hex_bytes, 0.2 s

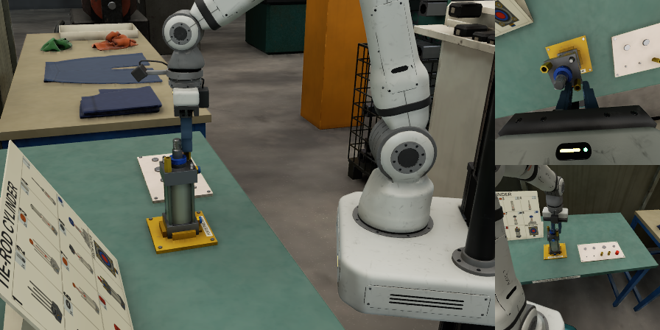R -118 383 1022, -1 100 -1, -14 1 99, 19. Base. Camera 573, 0 39 92, 100 -1 0

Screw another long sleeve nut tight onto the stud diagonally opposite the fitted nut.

8008047DD8007FD6E3C0D800800800
